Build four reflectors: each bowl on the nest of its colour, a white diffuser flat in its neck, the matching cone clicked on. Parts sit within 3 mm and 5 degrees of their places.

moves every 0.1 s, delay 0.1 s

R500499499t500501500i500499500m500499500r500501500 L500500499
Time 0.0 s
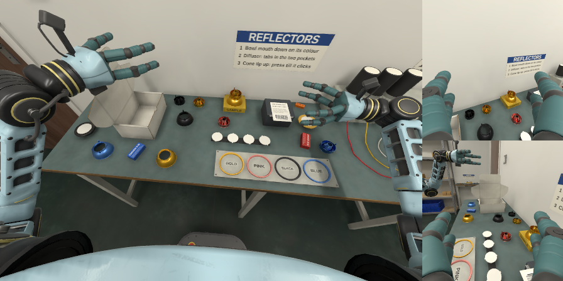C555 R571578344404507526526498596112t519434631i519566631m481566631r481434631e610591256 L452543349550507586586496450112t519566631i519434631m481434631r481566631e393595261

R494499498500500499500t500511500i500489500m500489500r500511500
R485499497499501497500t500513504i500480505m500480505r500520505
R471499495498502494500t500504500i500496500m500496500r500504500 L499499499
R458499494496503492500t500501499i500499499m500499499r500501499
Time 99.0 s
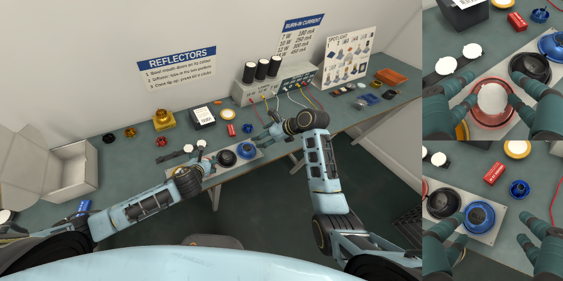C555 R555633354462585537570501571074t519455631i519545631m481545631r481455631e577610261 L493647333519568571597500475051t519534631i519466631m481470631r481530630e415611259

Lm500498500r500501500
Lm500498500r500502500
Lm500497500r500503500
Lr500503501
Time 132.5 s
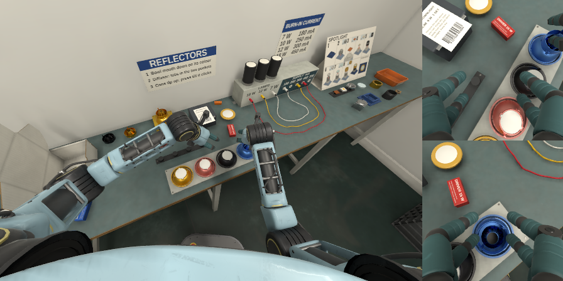C555 R543639356512584553598500478038t519473631i519528631m481528631r481472631e548614254 L495633351530585543582500443074t519545631i519455631m481455631r481545631e415597286

R501504499
R501504499
hold
R500501499
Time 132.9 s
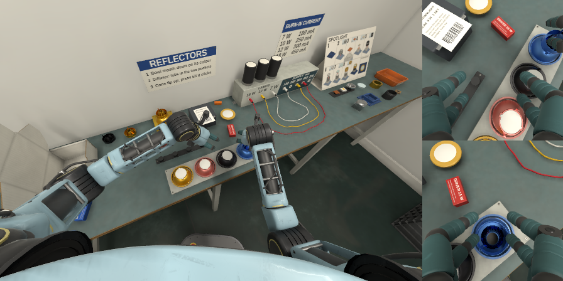C555 R543641356512584553598500478038t519473631i519528631m481528631r481472631e549615254 L495633351530585543582500443074t519545631i519455631m481455631r481545631e415597286

R500501499
R500505499
R500509499
R500511499
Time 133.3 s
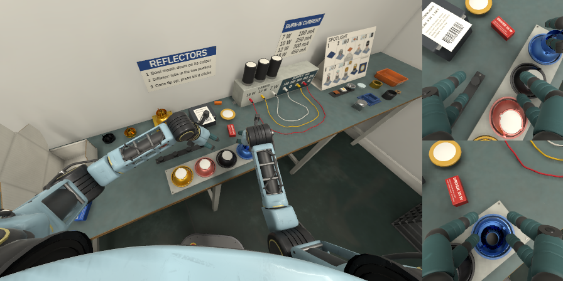C555 R543642356512584553598500478038t519473631i519528631m481528631r481472631e549615254 L495633351530585543582500443074t519545631i519455631m481455631r481545631e415597286

R501512499
R501515500
R501518500
R501519500
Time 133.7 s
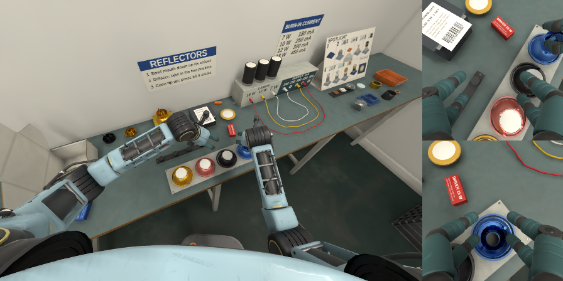C554 R543643357512583554598500478038t519473631i519528631m481528631r481473630e550615254 L495633352530585543582500443074t519545631i519455631m481455631r481545631e415597287

R502518500
R502512499r500499502
R502507499
R502501499m500499502r500498503
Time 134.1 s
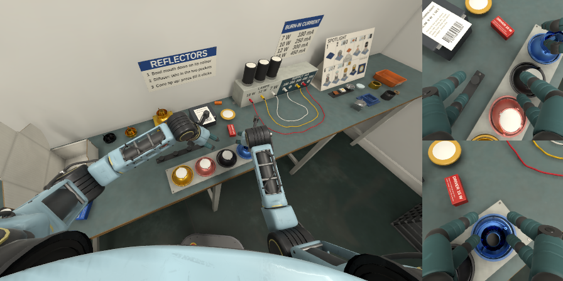C554 R543643357512583554598500478038t519473631i519528631m481528630r481473630e550615255 L495633352530585543582500443074t519545631i519455631m481455631r481545631e416597288

R501497499
R501491499
R501487499
R501488499
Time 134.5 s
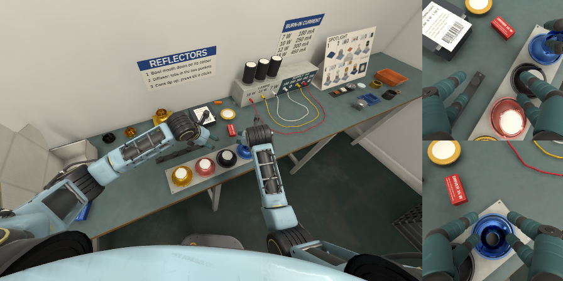C555 R543641356512584553598500478038t519473631i519528631m481528632r481471632e549615254 L495633352530585543582500443074t519545631i519455631m481455631r481545631e415596286

R500493498r500501499
Rm500500499
hold
hold
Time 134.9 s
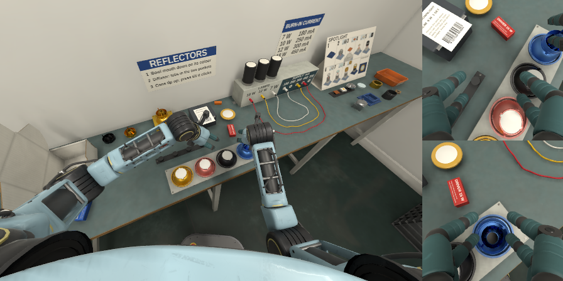C555 R543639356512584553598500478038t519473631i519528631m481527631r481472632e549615254 L495633351530585543582500443074t519545631i519455631m481455631r481545631e415597286

R501504499
R501508499
R501511499
R500512499
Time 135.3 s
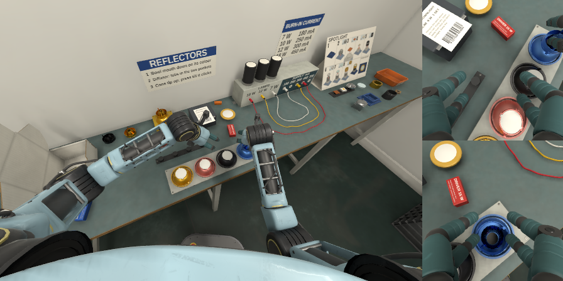C555 R543641356512584553598500478038t519473631i519528631m481527631r481472631e549615254 L495633351530585543582500443074t519545631i519455631m481455631r481545631e415597286

R500512499
R500512499
R501514499
R501516500e505501500
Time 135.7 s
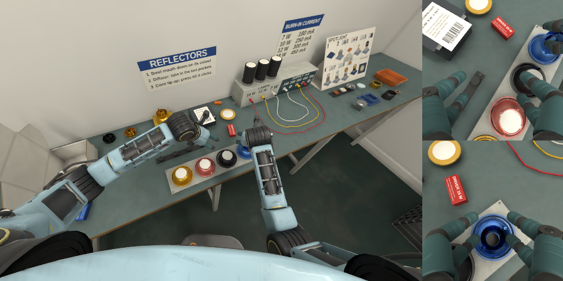C554 R543643357512583554598500478038t519473631i519528631m481528630r481473631e549615254 L495633352530585543582500443074t519545631i519455631m481455631r481545631e415597287

R501517500m500500501
Rr500498501
hold
R502516500m500499502r500497502
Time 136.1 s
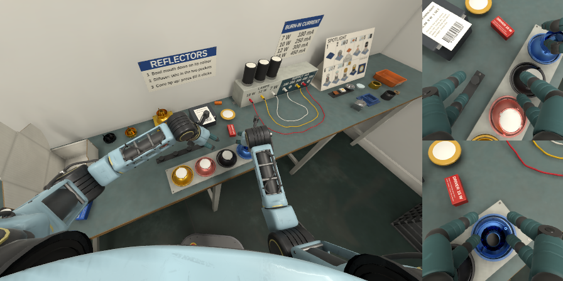C554 R543643357512583554598500478038t519473631i519528631m481528630r481474630e550615255 L495633352530585543582500443074t519545631i519455631m481455631r481545631e415597287

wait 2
R502517500m500499503
R501519500r500497503
Rr500496503
R501520500
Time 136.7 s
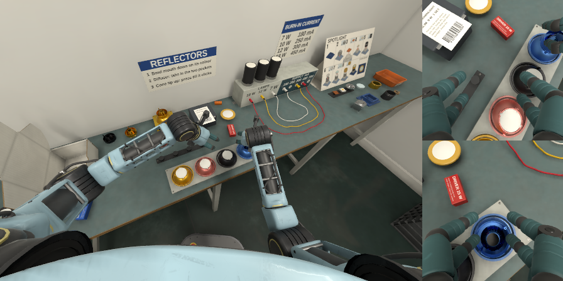C554 R543643358512583554598500478038t519473631i519528631m481528631r481473630e550615256 L495633352530585543582500443074t519545631i519455631m481455631r481545631e415597288

Rm500500502
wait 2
R502514500r500495503
R502508500
R501502500
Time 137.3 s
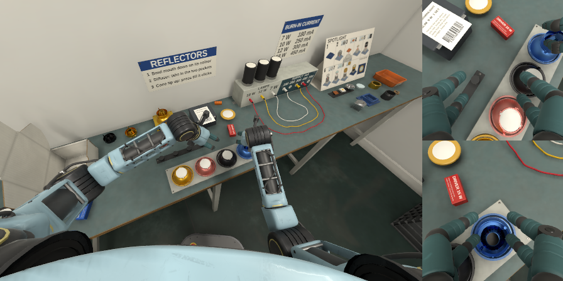C554 R543643357512584553598500478038t519473631i519528631m481527631r481473631e550615256 L495633352530585543582500443074t519545631i519455631m481455631r481545631e415597288

R501498499
R501496499r500495501
R500494499t500495500i500504500m500505501r500491500
Rt500485500i500515500m500518500r500480499
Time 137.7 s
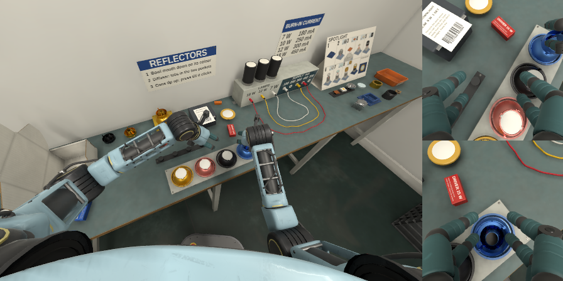C555 R543642356512584553598500478040t519472631i519528631m481528633r481469633e549615254 L495633352530585543582500443074t519545631i519455631m481455631r481545631e415596286

Ri500514500m500515499r500486499
Rm500510498r500493498
Rr500500498
Rr500502499
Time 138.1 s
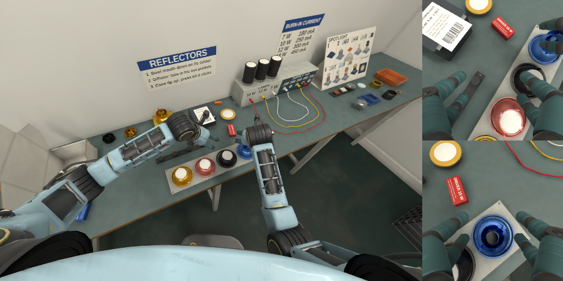C555 R543641356512584553598500478067t519458631i519541631m481542632r481457631e549615254 L495633351530585543582500443074t519545631i519455631m481455631r481545631e415597286

R501501499
R501505499
R501510499
R500512499
R500511499
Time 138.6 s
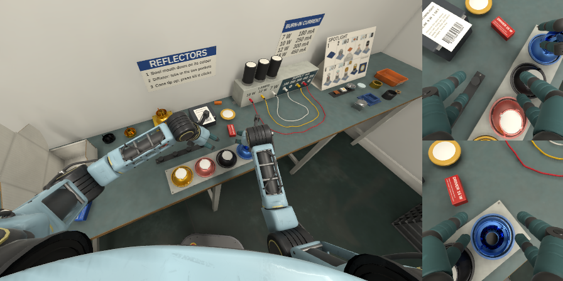C555 R543643356512584553598500478067t519458631i519542631m481542631r481458631e549615253 L495633351530585543582500443074t519545631i519455631m481455631r481545631e415597286

hold
R500503499
hold
Rt500505500i500495500m500495500r500505500
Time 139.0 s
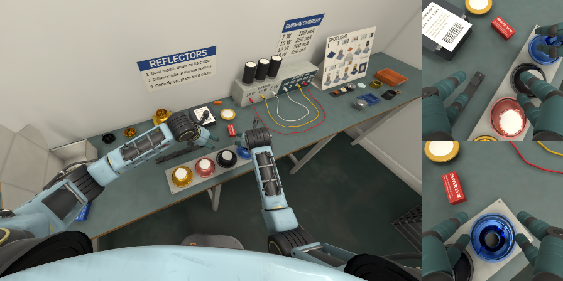C555 R543645356512584553598500478067t519458631i519542631m481542631r481458631e549615253 L495633351530585543582500443074t519545631i519455631m481455631r481545631e415597286

Rt500509500
Rt500504500r500505500
Rt500505500i500495500m500495500r500505500
Ri500495500m500495500r500505500
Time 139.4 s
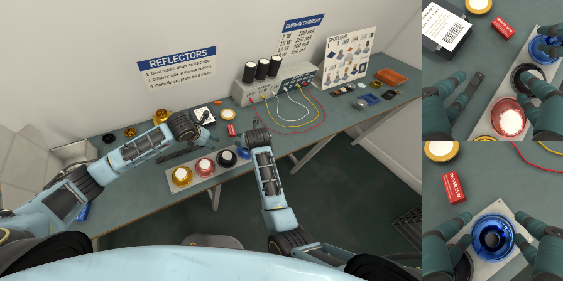C555 R543645356512584553598500478056t519464632i519537631m481537631r481463631e549615253 L495633351530585543582500443074t519545631i519455631m481455631r481545631e415597286

Rt500501500i500499500m500499500r500502500
Rt500505499i500493499m500493499r500507499
Rt500509498i500487498m500486498r500514498
Rt500513497i500480496m500479496r500521496
R501499499t500497500i500503500m500498500r500502500
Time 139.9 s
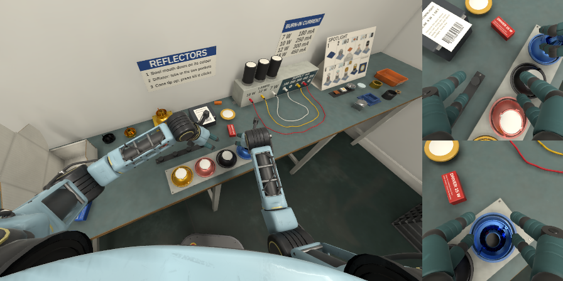C555 R543645356512584553598500478038t519472630i519527630m481534631r481466631e549615253 L495633351530585543582500443074t519545631i519455631m481455631r481545631e415597286

R501498499m500498500
R501497499r500502500
R500496499t500497501m500496500
Rr500504500
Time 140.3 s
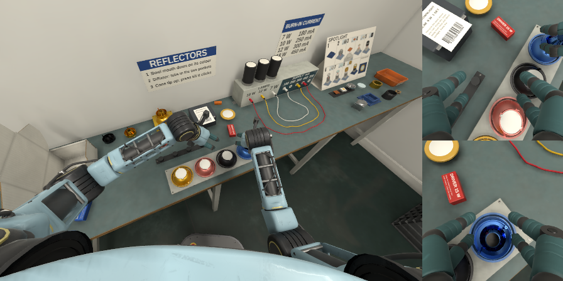C555 R543645356512584553598500478046t519468631i519530631m481535631r481465631e549615253 L495633351530585543582500443074t519545631i519455631m481455631r481545631e415597286

Rm500495499
Rr500505500
Rm500495499
Rr500506500
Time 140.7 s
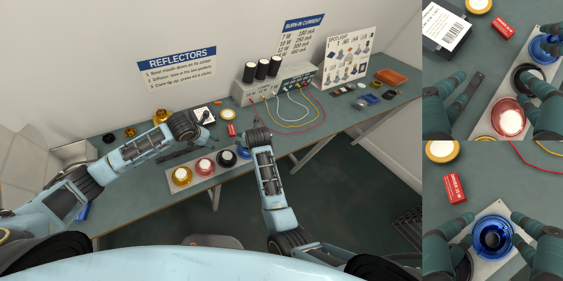C555 R543644356512584553598500478049t519468631i519532631m481534631r481465631e549615253 L495633351530585543582500443074t519545631i519455631m481455631r481545631e415597286

R501498499m500494500 L502500499t500494500i500506500m500507500r500493500
R502492499r500507499 L510500500t500488500i500512500m500513500r500487500
R506485500 L521499501t500488500i500512500m500513500
R520482503m500493499r500508499 L537499502500499500500t500488500i500512500m500512500r500488500
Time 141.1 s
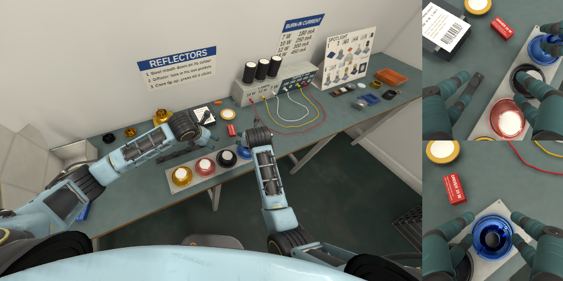C555 R544642356512584553598500478049t519468631i519533631m481535631r481466631e549615253 L498633352530585543582500443055t519536631i519464631m481465631r481535631e418597287

R536484506e517499511 L550500503t500488500i500512500m500512500r500488500
R550488509m500492499e524499512 L560502504501498500500t500488500i500512500m500512500r500488500
R556492510r500508499e527498512 L565504504t500498499i500504499m500503499r500497499
R559494511m500492499 L567508504501498500500t500496499i500506499m500506499r500494499
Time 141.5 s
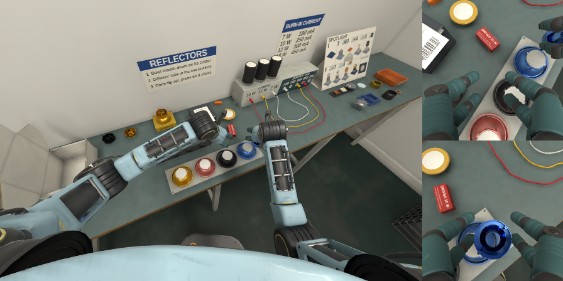C555 R558638359512584553598500478049t519468631i519533631m481534631r481466631e556615256 L516634353529585544583500444031t519523631i519476631m481477631r481524631e434598292

R558495510m500491499r500509499 L565511503t500498500i500502500m500501500r500499500
R555495509 L560517503t500495499i500505499m500505499r500495499
R549497508m500490498r500509498 L553520502501499499500e553488501
R537498506 L540519502t500499500i500501500m500501500r500499500
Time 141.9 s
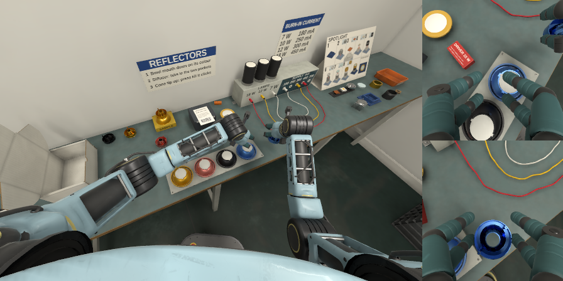C555 R575637362512584553598500478049t519468631i519533631m481534631r481466631e562614259 L535638355528585544584500445025t519520630i519479630m481479630r481521630e450596293

R525499504r500510498 L527515501t500498500i500503500m500503500r500497500
R513498502 L513509500t500501501i500500501m500500501r500500501
Rm500490499 Lt500498500i500504500m500503500r500497500
Rr500511499 L500500499t500501501i500499501m500499501r500501501
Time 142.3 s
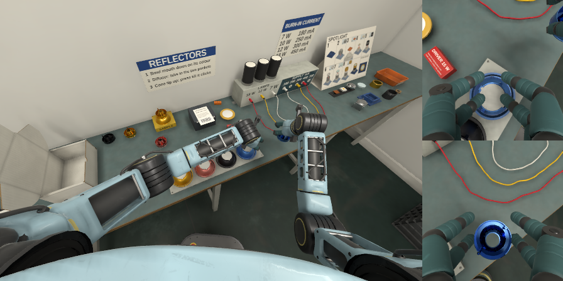C555 R584637364512584553598500478049t519468631i519533631m481534631r481466631e567612262 L544643355529585545584500446022t519519631i519481631m481481630r481519630e462593292

Rm500489499
hold
Rm500488498r500511498
Rr500512498
Rm500488498 L498499499
R498499499m500487498
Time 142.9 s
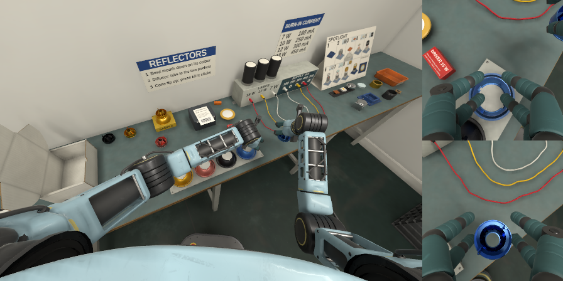C555 R584636364512584553598500478049t519468631i519533631m481534631r481466631e567612262 L544643356529585545584500446023t519520631i519480631m481481631r481520631e462593292

hold
Rr500513498
hold
Rm500486498
hold
Rr500514498 L498501499
L498506499
L497509499
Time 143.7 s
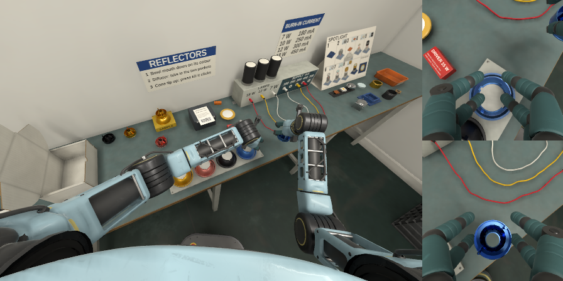C555 R583637364512584553598500478049t519468631i519533631m481534631r481466631e567612262 L544644356529585545584500446023t519520631i519480631m481481631r481520631e462593292

Rm500485497 L498509499
Rr500515498 L499507499
L499505499
Rm500485497
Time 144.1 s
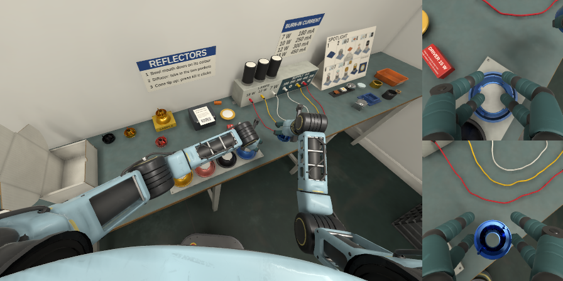C555 R584636364512584553598500478049t519468631i519533631m481534631r481466631e567612262 L544646356529585545584500446023t519520631i519480631m481481631r481519631e462594292

R499500499 L498504499m500499500
Rm500484497r500516497
hold
Lm500499501r500502501
Rr500517497
hold
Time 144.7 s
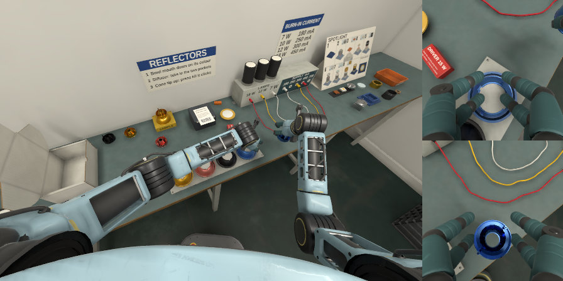C555 R583637364512584553598500478049t519468631i519533631m481534631r481466631e567612262 L544646356529585545584500446023t519520631i519480631m481480630r481519631e462594292

Rm500483497
Lr500503501
Rr500518497
hold
Rr500518496 Lm500498501
hold
Rm500482497 Lr500503501
Rr500518496
hold
Rr500519496
Rm500481496 Lm500497502r500504502
hold
Rm500480496
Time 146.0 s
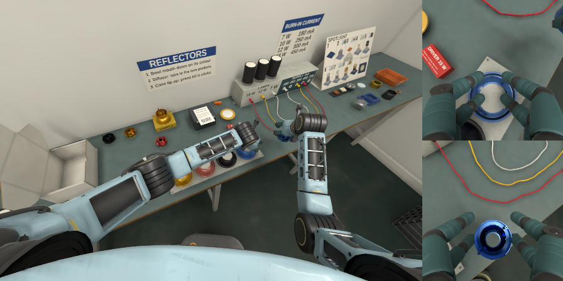C555 R584637364512584553598500478049t519468631i519533631m481534631r481467631e567612262 L544646356529585545584500446023t519520631i519480631m481481631r481519631e462594292

L498504499500498500500m500497501r500504501
L498505500500497500500
L498505500500496500500m500496501r500505501
Rm500479496 L498504500500496500500
Rr500520496 L498504499500496500500
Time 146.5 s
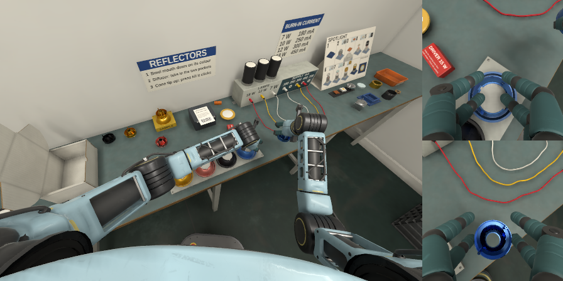C555 R583637364512584553598500478049t519468631i519533631m481534631r481467631e567612262 L544646356528584546585500448023t519520631i519480631m481481631r481520631e463594292

L499504499500497500500
hold
Rm500479495
Rr500520495
